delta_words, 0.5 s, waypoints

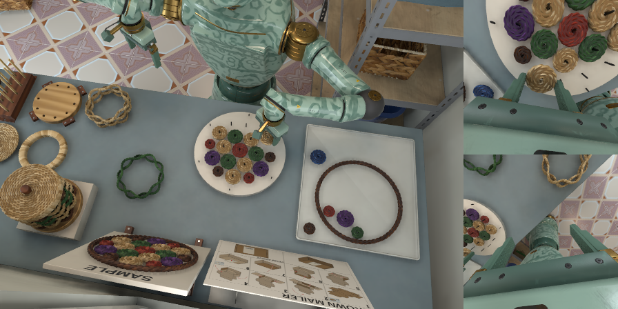R -292 858 731, 0 100 -1, -75 0 66, 110. L 119 1057 533, 0 100 -1, -62 1 79, 57. Base. Camera 1140, -1 92 40, 100 1 0

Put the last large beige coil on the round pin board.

R left 2 down 1 near 1 tipaway 0 L left 2 near 1 tipaway 0 close 7 B498502503
